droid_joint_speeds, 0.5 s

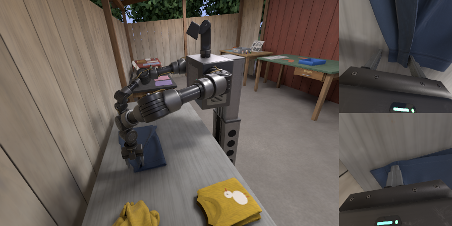R joints 87 2 -127 48 -58 22 53, 646 -153 18, 0 0 -100, -100 0 0, 0. L joints 91 29 -121 86 -60 4 56, 557 278 29, 0 0 -100, -100 1 0, 70. Torso joints 754. Base. Camera 414 982 680, -10 -89 -45, -98 15 -9

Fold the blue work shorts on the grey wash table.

[-0.02, -0.05, -0.04, -0.11, 0.00, 0.07, -0.04, 1.00, 0.00, -0.02, 0.00, -0.07, 0.00, 0.03, -0.03, 0.36, 0.000, 0.000, 0.000, 0.000]
